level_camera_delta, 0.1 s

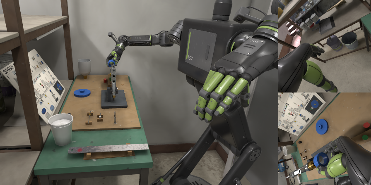R -155 342 1233, 11 18 -98, -66 75 6, 22, tips 15 21 124, 15 72 125, 7 45 62, -11 43 56, -22 42 51. L 178 181 365, 0 100 0, 92 0 39, 96, tips 15 12 123, 21 -106 124, 4 -106 125, -13 -107 122, -28 -104 102. Base. Camera 534, 2 40 92, 100 -4 0

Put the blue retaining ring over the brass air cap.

R504508495483495504485t502521495i503479495m500500500r500500500l501499501 L500500500500500500500 B500500500
